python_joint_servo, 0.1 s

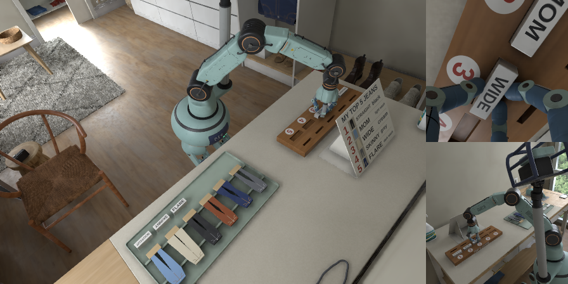R joints -34 31 81 -5 64 36, 439 308 45, -7 -3 -100, 100 0 -7, 21, tips 0 -23 147, 13 10 144, -12 11 145. Torso joints 189. Base. Camera 912 -621 1001, -57 37 -74, 67 73 -15
arm.servo_j([-0.595, 0.539, 1.405, -0.096, 1.119, 0.637])
arm.gripper.move(0.021)
arm.move_thumb(0.000, -0.023, 0.147)
arm.move_index(0.013, 0.010, 0.144)
arm.move_middle(-0.012, 0.011, 0.145)
torso.move(0.189)
base.move(0.000, 0.000, 0.000)

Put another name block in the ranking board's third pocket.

arm.servo_j([-0.602, 0.524, 1.429, -0.114, 1.090, 0.653])
arm.gripper.move(0.018)
arm.move_thumb(0.000, -0.022, 0.147)
